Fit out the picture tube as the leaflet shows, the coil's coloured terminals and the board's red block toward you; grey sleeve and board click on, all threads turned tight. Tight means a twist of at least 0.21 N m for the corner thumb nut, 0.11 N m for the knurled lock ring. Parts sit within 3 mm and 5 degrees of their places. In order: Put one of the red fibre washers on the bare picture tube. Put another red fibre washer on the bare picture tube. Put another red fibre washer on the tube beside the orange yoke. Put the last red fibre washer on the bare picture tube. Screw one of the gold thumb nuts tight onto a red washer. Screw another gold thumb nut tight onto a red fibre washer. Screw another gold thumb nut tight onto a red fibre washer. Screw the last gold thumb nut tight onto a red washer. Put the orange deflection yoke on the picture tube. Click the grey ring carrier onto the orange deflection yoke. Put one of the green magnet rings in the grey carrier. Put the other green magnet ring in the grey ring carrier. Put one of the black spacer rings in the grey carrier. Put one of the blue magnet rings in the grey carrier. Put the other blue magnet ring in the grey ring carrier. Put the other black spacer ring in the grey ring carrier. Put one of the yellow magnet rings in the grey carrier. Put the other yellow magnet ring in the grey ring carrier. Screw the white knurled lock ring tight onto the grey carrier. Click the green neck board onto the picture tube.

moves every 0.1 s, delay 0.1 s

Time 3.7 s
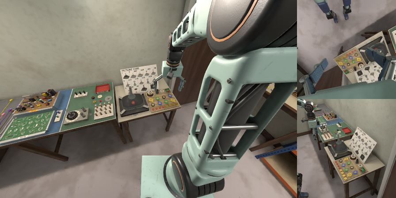C548 R530604365500600500400500501138e530498285

hold
R500495500
R500488500
R500480500
R500473500
R500473500
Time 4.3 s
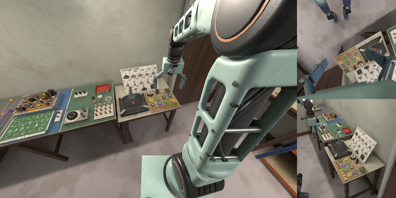C548 R530598365500600500400500501138e530498283

R500479500
R500487500
hold
hold
hold
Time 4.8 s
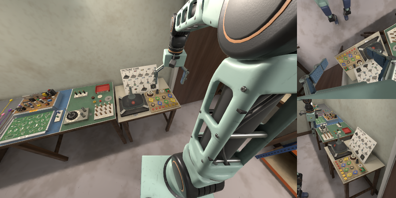C548 R530589365500600501400500501138e531497280

B504500503
R500500500 B515500511
B529501521
R499501503499500500500 B542502531
B552503538
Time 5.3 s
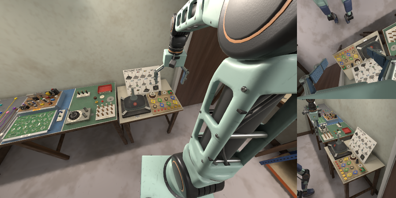C548 R530589365500600501400500501138e531497278

B558504543
B560504545
B558504544
B553503540
B544502533
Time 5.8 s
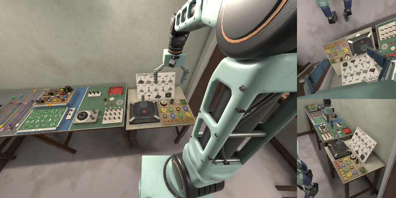C548 R530590365500600500400500501138e531497277

B531502523
B516501512
hold
R501499498
hold
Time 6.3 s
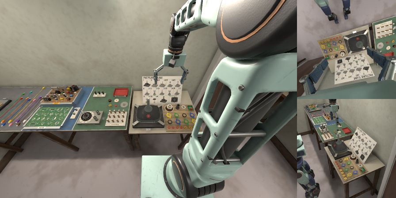C548 R530590365500600500400500501138e531497281

hold
hold
hold
hold
R500504500e500504500
R500510500e500510500
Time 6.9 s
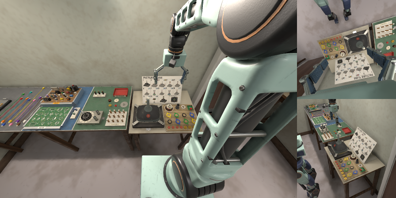C548 R530589365500600500400500501138e531497280

R500517500e500517500
R500523500e500520501
R500526500e500521501
R500523500e500521501
R500521500e500521500
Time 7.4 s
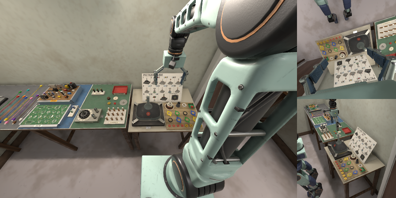C548 R530591365500600500400500501138e531496281

R500519500e500520500
R500518500e500520500
R500520500e500521500
R500521500e500521500
R500520500e500521500
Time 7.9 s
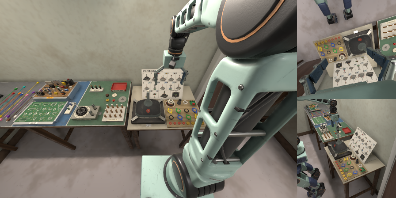C548 R530591365500600500400500501138e531496281

R500516500e500521499
R500509500e500515499
R500503500
hold
hold
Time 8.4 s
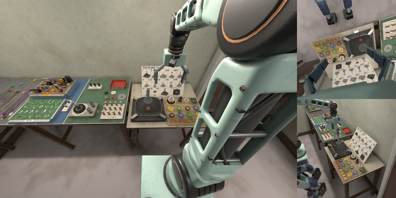C548 R530589365500600500400500501138e531497280

hold
hold
R502509498500499500460
R504519496500498500460
R507531495501492500460
R510539493501485500460
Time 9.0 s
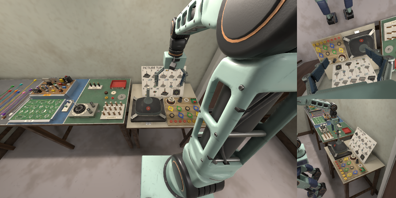C548 R531593364500600500400500499127e531497281

R511545491500476499460
R511546491500470499460
R511547491500466500460
R511546491500466500465
R510547491500465500500
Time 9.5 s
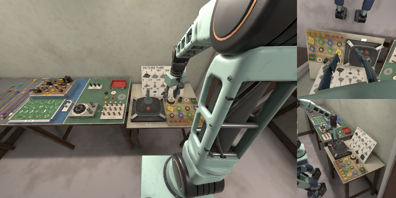C548 R537617360500600500411500454056e532499287

R510546492500466500500
R511546492500466500500
R510547492500465500500
R509548492500465500500
R509547492501467500500
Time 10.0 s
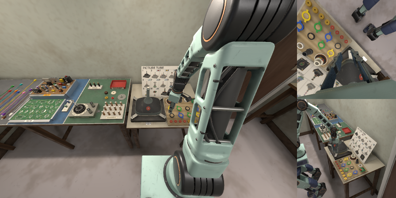C548 R542644355500600500458500409035e536505301

R508545493501474500500
R507542495500481500500
R505534497500489500500
R503523499501496500500
R501511499
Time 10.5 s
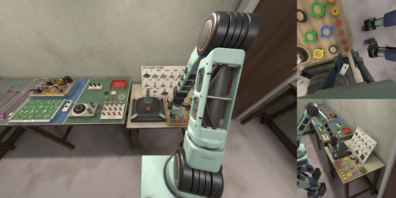C548 R546667352500600500500500400035e544516317

hold
R500500500
R500500500
R500501500
R501505499
R502509499
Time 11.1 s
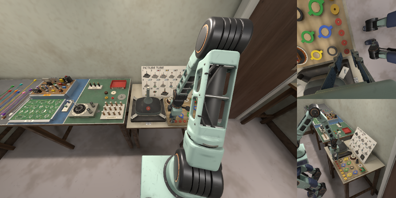C548 R546670352500600501501501400035e544518320

R501510500
R500509500
R500508500
R500505500
R500503500
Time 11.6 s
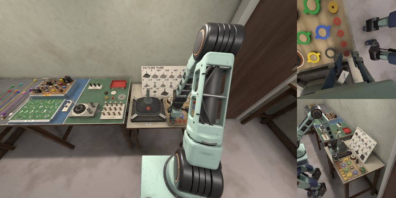C548 R547675352500600501501501400035e545522323

hold
hold
R500500500500500500484
hold
hold
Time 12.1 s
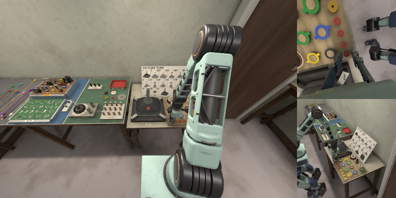C548 R547676352500600501501501400033e545522324

hold
hold
hold
R500494500
R500488500
R499480501
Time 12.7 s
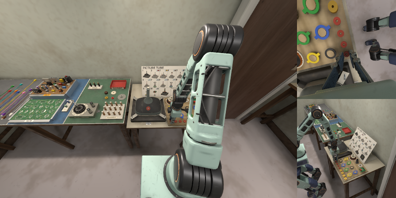C548 R547675351500600501501501400022e545522323

R497473505
R491465512
R486461520
R482462527
R479466531
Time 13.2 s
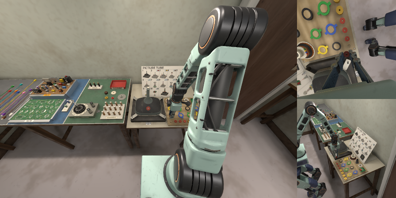C548 R543659357500600501501501400022e542512313

R476471535
R475474536e486502504
R473477538e486505508
R472480537e488508511
R470483537e488511513
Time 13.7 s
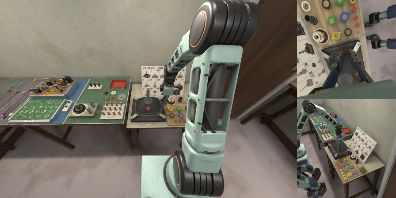C548 R530643376500600500501500400022e535512313

R467485535e486513515
R463487533
R461489531
R459493527
R455496525
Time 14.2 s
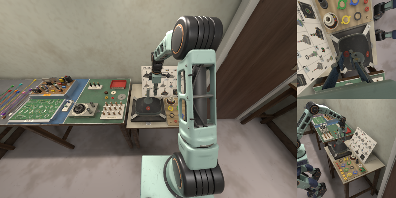C548 R512634394500600500501500400022e527519321

R453500521
R452504517
R452510513
R452515510
R456524507
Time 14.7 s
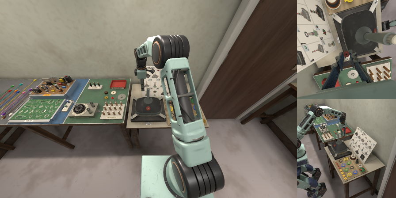C548 R486635405500600500501500400022e514531330

R462531505
R471538504
R481541503
R490535502
R496524501
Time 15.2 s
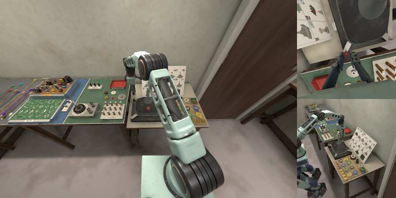C548 R467653408500600500501500400022e503547336

R499513500
hold
hold
hold
R501501502
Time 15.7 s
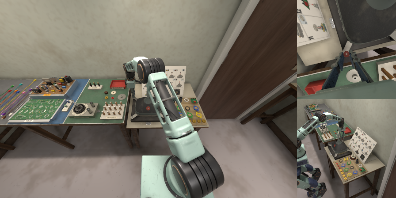C548 R466660408500600501501501400022e502551338

R502502503
R502504502
R501506501
R500509500
R500511500
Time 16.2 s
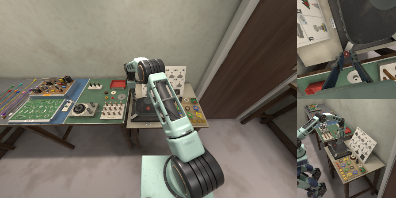C548 R467661409500600500501500400022e502553338

R500510500
R500507500
hold
hold
hold
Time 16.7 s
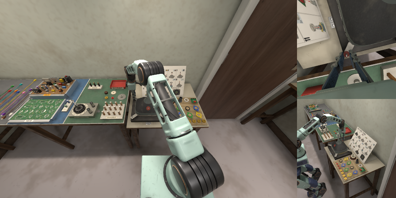C548 R467666409500600500501500400022e502555339

R500500500499500501511
hold
R500500500500500500500
hold
hold
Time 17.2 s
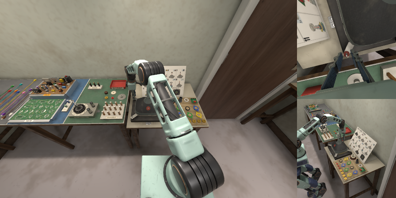C548 R467665409499600500501500400033e502555339

hold
R500492500
R501482500
R503469500
R506460499
R515456498
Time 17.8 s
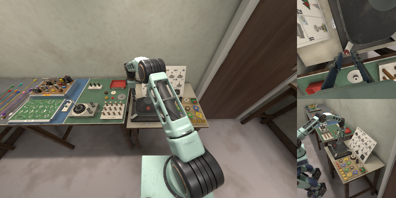C548 R467658409499600500501500400033e503551338

R524459496
R534466495
R542473494
R547482492e522473487
R548488489
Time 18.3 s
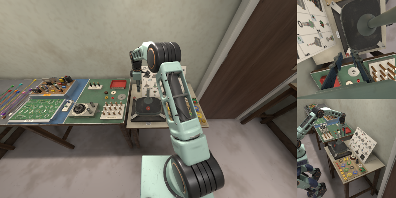C548 R482638407499600501501501400033e514534331

R548494485
R547498483
R546502480
R545505476
R543508473
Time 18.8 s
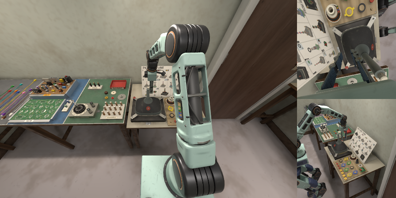C548 R508635398499600501501501400033e526521323

R540510471
R538512468
R536514467
R534516465
R532518465
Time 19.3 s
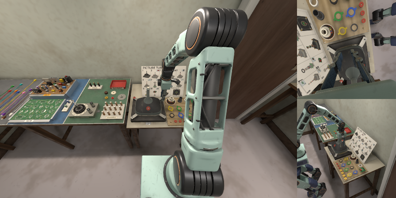C548 R530641382499600501501501400033e536513315

R530520465
R530523466
R530526466
R528528468
R524531472
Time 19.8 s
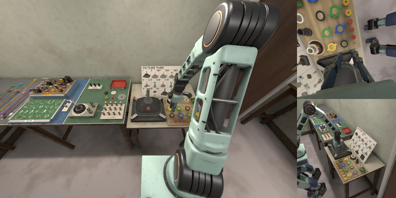C548 R547653362499600501501501400033e544511311

R520533477
R513530485
R506523493
R502512497
hold
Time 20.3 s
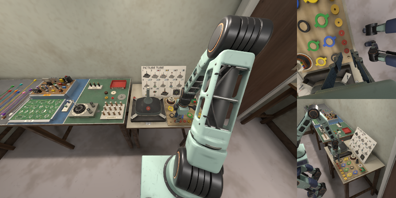C548 R556669352499600500501500400033e552518318

hold
hold
R500505500
R500510500
R500511501
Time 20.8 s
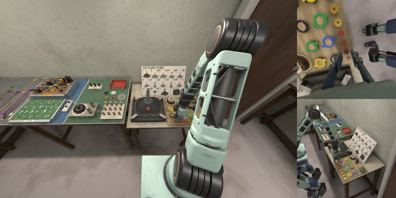C548 R556671352500600500501500400033e552519319

R500509500
R501508500
R501506500
R500503500
hold
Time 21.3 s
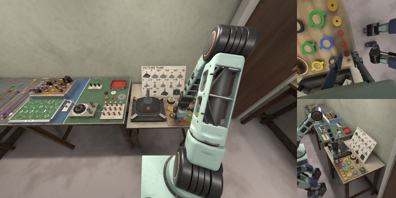C548 R556676351500600500501500400033e552523322

R500500500500500500485
hold
hold
hold
hold
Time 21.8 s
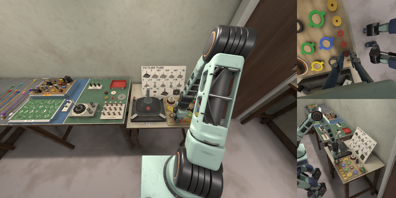C548 R556676352500600500501500400022e552523322

hold
R500495500
R500488500
R498480500
R495473501
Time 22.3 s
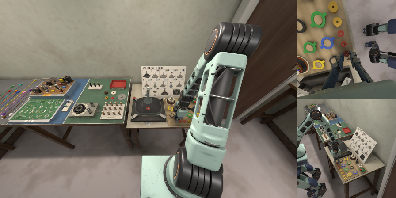C548 R556672351500600500501500400022e552521321

R487466500
R478462500e477476473
R469465501e473479475
R462470502e476483479
R457475502e477487483
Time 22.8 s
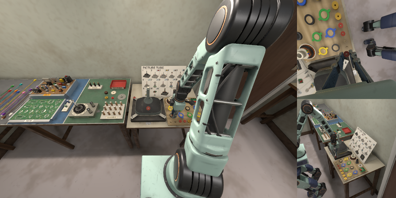C548 R545653352500600501501501400022e543509308

R455480502500500500500e479491487
R452485503e480495491
R452490503
R451493503
R451496503
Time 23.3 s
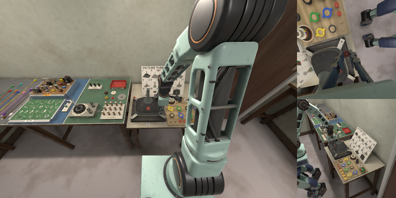C548 R519645354500600500501500400022e531505301

R450499502
R450501502
R451504502
R452507502
R451511503
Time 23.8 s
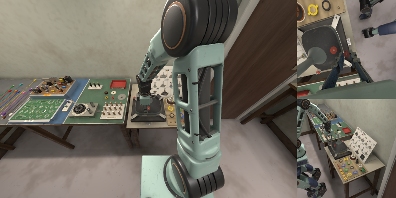C548 R492645355500600500501500400022e519507304

R453515502
R458520502
R464523502
R475524501
R488520501
